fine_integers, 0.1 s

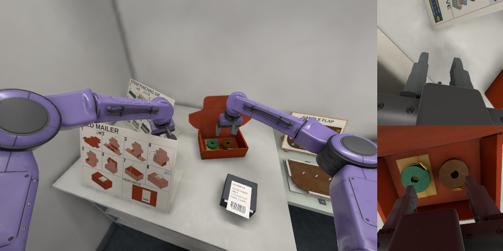R 648 -209 113, 19 1 -98, 5 -100 0, 74. L 607 101 130, 25 10 -96, 35 -94 0, 35. Base. Head -2 42. Camera 134 -3 633, 74 -3 -67, -4 -100 0
64843,-20949,11265,-31242,-735,-3006,7370,60657,10056,12970,-30155,-5382,-4078,3517,0,0,0,-351,7381

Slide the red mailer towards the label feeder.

64949,-27487,11392,-30827,-715,-5443,7370,60616,10050,13007,-30153,-5385,-4086,3517,-3,0,1,-353,7381
